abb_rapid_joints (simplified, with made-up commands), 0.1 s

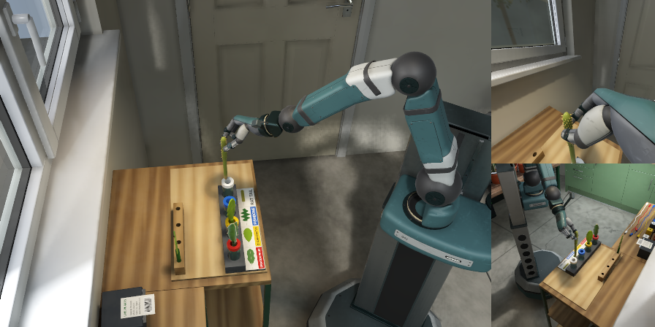R joints 83 17 119 -11 59, 164 -589 277, 57 -41 -71, -59 -80 0, 2, tips 15 34 124, 16 60 125, 7 44 66. Torso joints 710. Base. Camera 1089 18 1358, -60 -35 -72, -50 87 0
MoveAbsJ [83.4,17.4,118.9,-11.5,58.6], v10, fine, tool0;
g_MoveTo 2.3;
Set_thumb [15.4,34.5,124.2];
Set_index [16.0,59.7,125.4];
Set_middle [6.6,43.9,66.1];
Set_torso [710.2];
Set_base [0.0,0.0,0.0];

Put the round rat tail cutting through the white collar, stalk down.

MoveAbsJ [84.4,18.2,119.9,-13.3,58.6], v150, fine, tool0;
g_MoveTo 0.0;
Set_thumb [16.2,39.0,123.1];
Set_index [16.3,56.2,123.9];
Set_middle [6.5,43.8,66.0];
Set_base [0.2,0.0,0.0];
